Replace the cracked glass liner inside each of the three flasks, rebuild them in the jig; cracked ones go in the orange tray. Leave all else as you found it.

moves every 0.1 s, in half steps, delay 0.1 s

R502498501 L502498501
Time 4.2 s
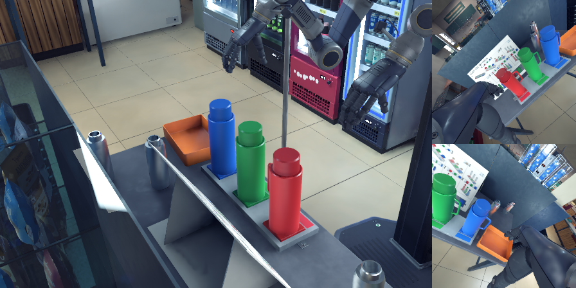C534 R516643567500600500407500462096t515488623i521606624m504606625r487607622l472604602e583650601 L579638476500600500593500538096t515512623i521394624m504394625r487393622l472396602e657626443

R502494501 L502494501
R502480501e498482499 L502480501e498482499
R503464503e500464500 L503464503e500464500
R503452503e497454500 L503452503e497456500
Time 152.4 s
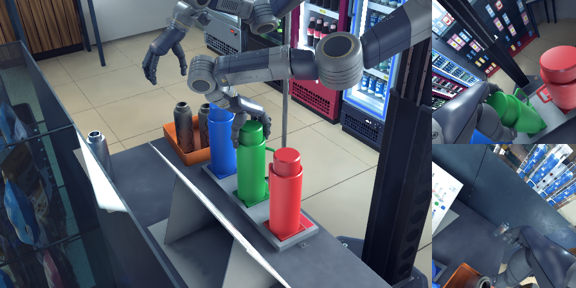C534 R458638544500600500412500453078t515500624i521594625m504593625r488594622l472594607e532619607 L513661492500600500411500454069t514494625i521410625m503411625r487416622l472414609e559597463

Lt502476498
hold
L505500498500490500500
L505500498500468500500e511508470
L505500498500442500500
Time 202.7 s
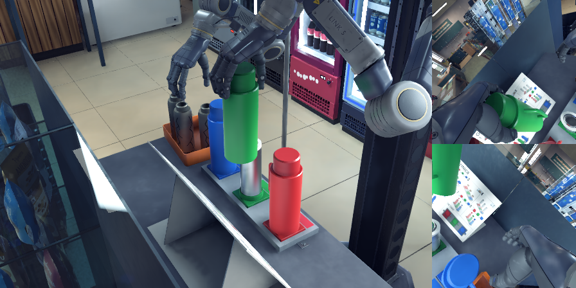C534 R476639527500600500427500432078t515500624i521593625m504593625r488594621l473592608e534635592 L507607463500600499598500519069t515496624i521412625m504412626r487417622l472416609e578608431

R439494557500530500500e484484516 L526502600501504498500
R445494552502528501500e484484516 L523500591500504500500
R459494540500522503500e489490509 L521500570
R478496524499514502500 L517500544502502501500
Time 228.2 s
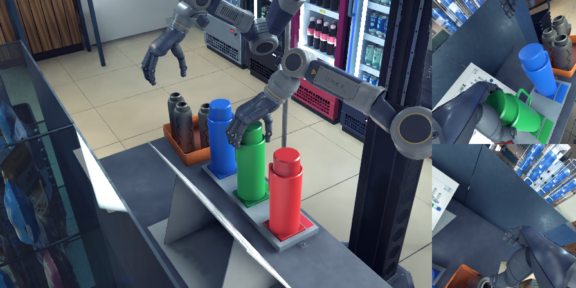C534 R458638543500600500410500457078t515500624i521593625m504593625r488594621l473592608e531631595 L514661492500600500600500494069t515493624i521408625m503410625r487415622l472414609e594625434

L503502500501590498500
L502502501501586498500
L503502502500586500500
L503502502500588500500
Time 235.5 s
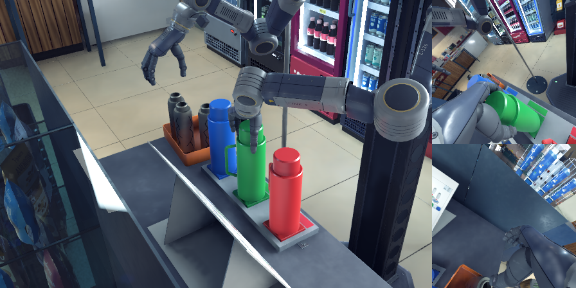C534 R458638543500600500410500457078t515500624i521593625m504593625r488594621l473592608e531631595 L514662491499600499497499400068t515492625i522408625m504410625r487417621l472415609e580608429

L506500502500604497500i498534496r500506500
L506500502501596498500
L505500504501586498500
L508500503501572498500r501500500e455470573
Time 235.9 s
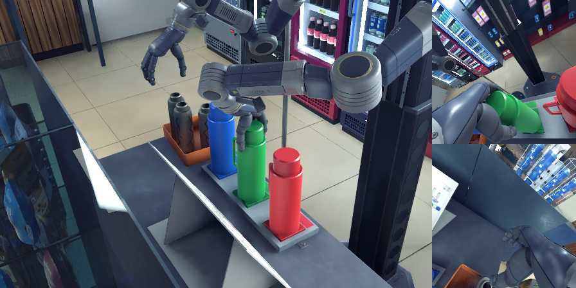C534 R458638544500600500410500457078t515500624i521593625m504593625r488594621l473592608e531631595 L514662492499600500430499428068t515492625i521409625m503410625r487418622l472415609e563600444

L509500501501558498500r501499500e468474558
L509500501500546497500
L507500500500534497500m502519497r500505499
L507500500501522498500r500507499
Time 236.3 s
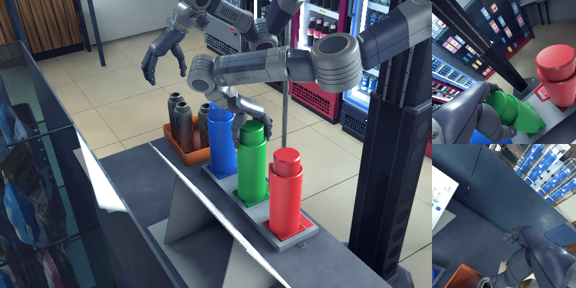C534 R458638544500600500410500457078t515500624i521593625m504593625r488594621l473592608e531631595 L514662492499600500407499462068t515492625i521409625m503410625r488417622l472415609e556595456

Lr500505499
L509500501500502497500r501500500
hold
L507500500
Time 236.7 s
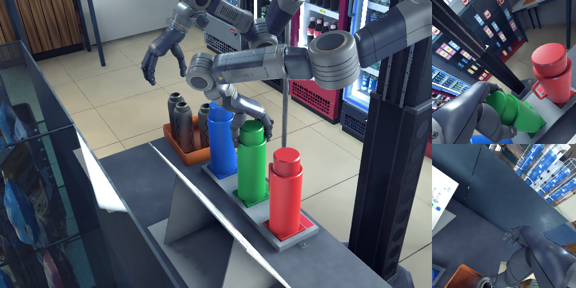C534 R458638543500600500410500457078t515500624i521593625m504593625r488594621l473592608e531631595 L514662492499600500405499468068t515492625i521409625m504410625r488417621l472415609e555594458

Lr500505500
hold
L509500501500502497500
L509500501500506497500r500500499
L507500500501522498500
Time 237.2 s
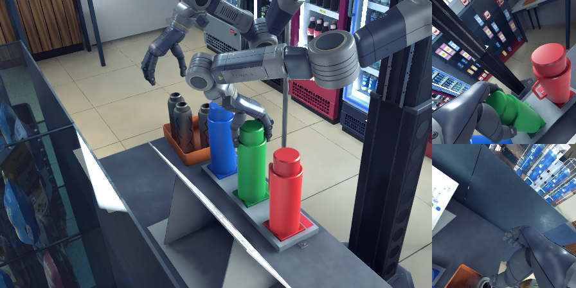C534 R458638543500600500410500457078t515500624i521593625m504593625r488594621l473592608e531631595 L514662492499600500405499469068t515492624i521409625m504410625r487418622l472415609e555594458

L507500500501550498500
L509500501500556497500t503448484r500504500
L509500501498534499500
L507500500498512499500
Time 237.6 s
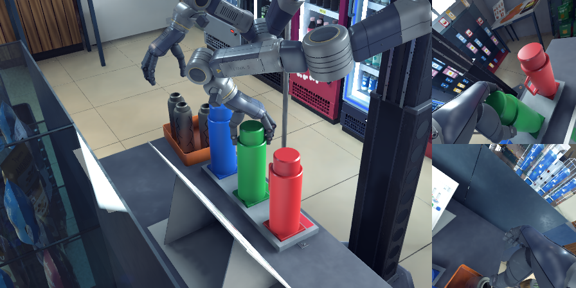C534 R458638544500600500410500457078t515500624i521593625m504593625r488594621l473592608e531631595 L514662492499600500400499500068t515492625i522409625m504410625r487418621l472415609e553593464

Lr500501500
hold
hold
hold
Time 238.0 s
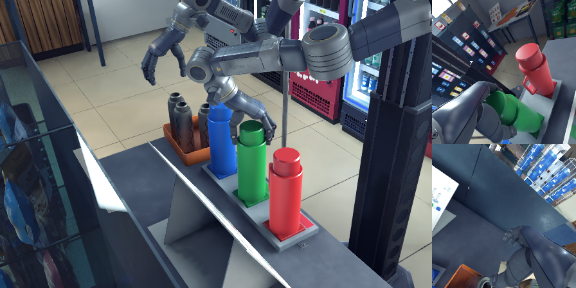C534 R458638543500600500410500457078t515500624i521593625m504593625r488594621l473592608e531631595 L514662492499600500400499502068t515492625i522409625m504410625r487417621l472415609e553593465

Lt501469495i499519500m501511499
Lt500497500i500502500m500501500r500501500
Lt500501500i500499500m500499500r500499500l500498500
Lt500502500i500497500m500497500r500497500l500497500
Lt500502500i500496500m500496500r500495500l501498500
Lt500506499i500493500m500493500r500491500l501495499
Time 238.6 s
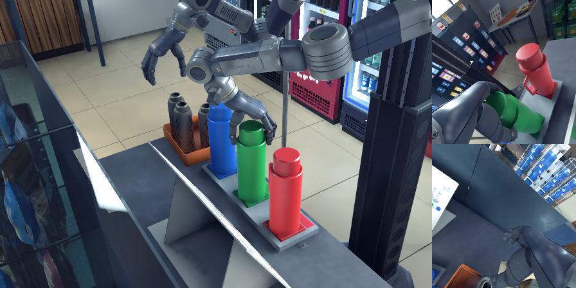C534 R458638543500600500410500457078t515500624i521593625m504593625r488594621l473592608e531631595 L514662492500600500400500502075t515497624i522406625m504408625r487416621l472412609e553593465

Lt500513499i499492500m500489500r500487500l500491497
Lm500493500l500493498
Lt500504500i499500500m500499500
L504496501500496500500t500497501i500504500m500504500l500498499
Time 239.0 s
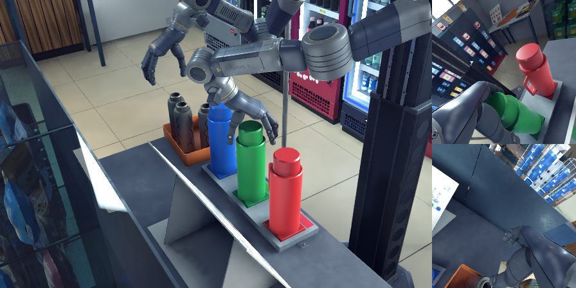C534 R458638543500600500410500457078t515500624i521593625m504593625r488594621l473592608e531631595 L514662492500600500400500502096t515509623i521398625m504398626r487403621l472404606e553593465

L503492500500484500500t500495501i500504500l500498499
L504488498500466500500
L504492498502436501500i500501500e511506454
L504498498502410501500e525516427
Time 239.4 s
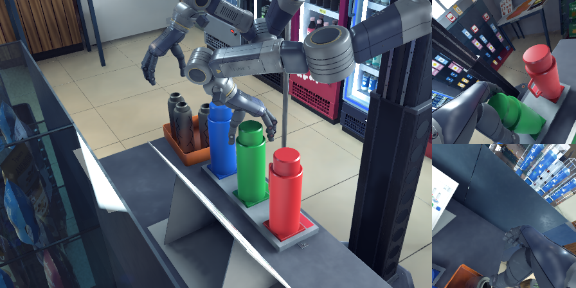C534 R458638544500600500410500457078t515500624i521593625m504593625r488594621l473592608e531631595 L514661492500600500402500483087t515504624i521402625m504402626r487402621l472402605e554593463

L504498498500398500500
L506498499500400500500t500496500i500504500m500504500r501505500
L506502499502424501500t500495500i500505500r501506500l500501501e545530434
L504506501502452501500t500495500i500505500m500504500r500506500
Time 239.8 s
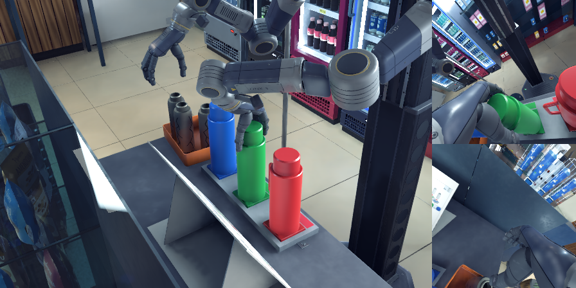C534 R458638543500600500410500457078t515500624i521593625m504593625r488594621l473592608e531631595 L514661492500600500438500421083t515502625i521405625m504404626r487405621l472402605e562599445

L503506502500478500500t500495500i500505500m500505500r500506500l500502501
Lt500495500i500505500r500506500l500505502
Lt500499500i500505500m500505500r500506500l500505502
L503498500t499501500i500499500m500505500r500505500
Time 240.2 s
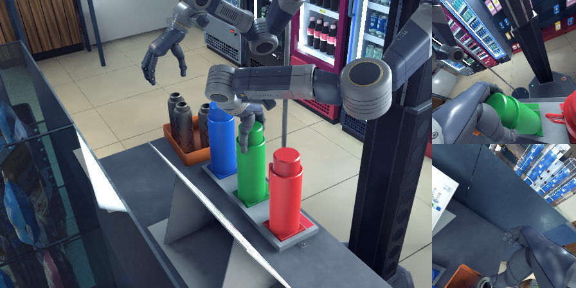C534 R458638544500600500410500457078t515500624i521593625m504593625r488594621l473592608e531631595 L514662492500600499451500413073t516498624i521410625m504410626r488412621l472406607e566602440

Li500499500m500505500r500505500l500506501
L504498498502500501500m500501500r500505500l500507501
Lt501477499i500512500m500505499r500501500
Lt502456494i500523499m500511498r500499500
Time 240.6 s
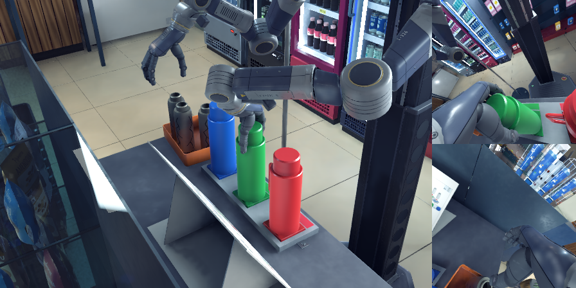C534 R458638543500600500410500457078t515500624i521593625m504593625r488594621l473592608e531631595 L514662492500600500451500413073t515499624i521410625m504412626r488418621l473414609e566602440

Lt504444486i499530496m501516497
Lt504447486i499530496m501517497
L503500502500502500500t504447485i499532495m501519496r500501500l500501500
L503500502500506500500
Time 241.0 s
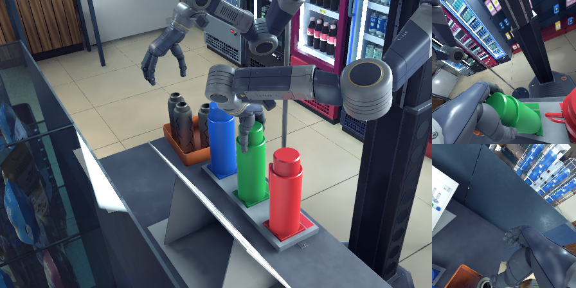C534 R458638543500600500410500457078t515500624i521593625m504593625r488594621l473592608e531631595 L514662492500600500451500413068t516494625i521411625m504412625r488417621l473415609e567602439

L504500501500524500500
L504500501501552498500
L504500501501556498500
L506500502501532498500
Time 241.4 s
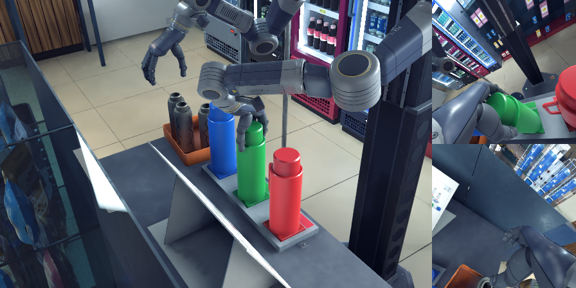C534 R458638543500600500410500457078t515500624i521593625m504593625r488594621l473592608e531631595 L514662492500600499430499428067t516494625i522411625m504412625r488418621l473416609e562600445

L506500502
hold
L506500499503502500500
hold
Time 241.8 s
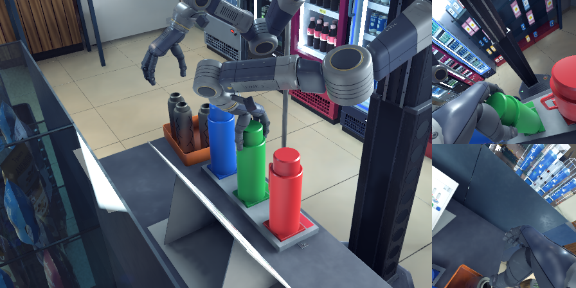C534 R458638543500600500410500457078t515500624i521593625m504593625r488594621l473592608e531631595 L514662492500600499424499435067t516494625i521411625m504412625r488418621l473416609e560598448

hold
L506500502501504498500
L506500502501512498500
L506500502501538498500e476480540
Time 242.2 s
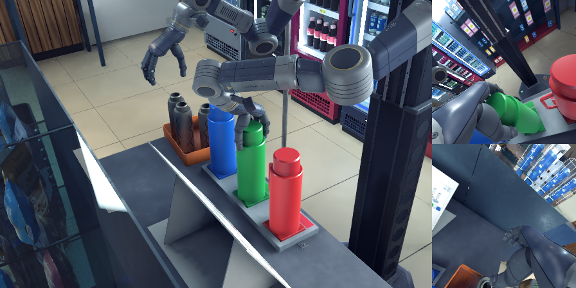C534 R458638543500600500410500457078t515500624i521593625m504593625r488594621l473592608e531631595 L514662492499600500423499437067t516494625i521411625m504412625r488418621l473416609e560598449

L506500502501560498500
L506500502501546498500t502447485
L506500502501520498500
hold
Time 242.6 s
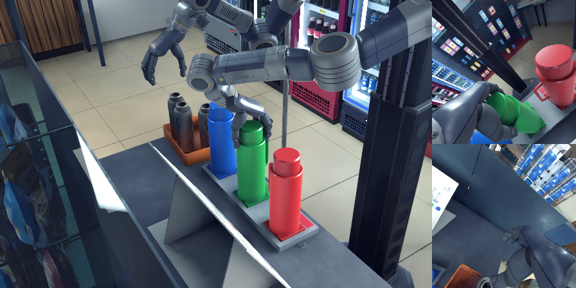C534 R458638544500600500410500457078t515500624i521593625m504593625r488594621l473592608e531631595 L514662492499600500407499464067t516494625i522411625m504412625r488418621l473416609e556595457

hold
hold
hold
L506500502501506498500
